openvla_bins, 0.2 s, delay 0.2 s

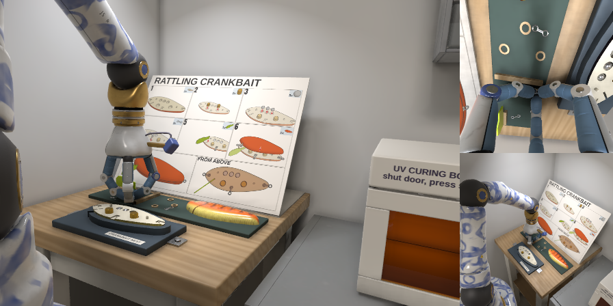R -197 93 669, -3 99 17, -73 9 -67, 8, tips 0 -12 132, 10 6 132, -10 6 132. Camera 229, 4 -98 -18

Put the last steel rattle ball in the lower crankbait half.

127 128 129 128 128 128 16 128 128 128 128 128 128 128 128 128
